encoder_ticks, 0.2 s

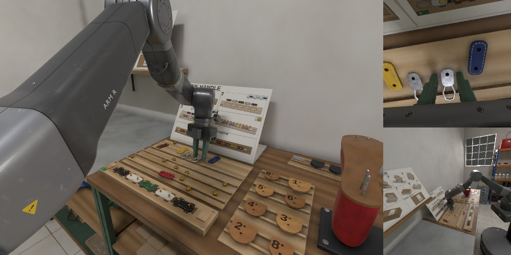R joints 7 66 51 3 70 23, 689 -131 23, -13 6 -99, -52 -86 1, 32. Torso joints 460. Base. Camera 42 -203 381, 93 15 -35, 15 -99 -1
2127,2803,2630,2081,2847,2311,32,460,0,0,2048

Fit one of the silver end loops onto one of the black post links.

2128,2804,2631,2082,2844,2311,32,461,0,0,2048
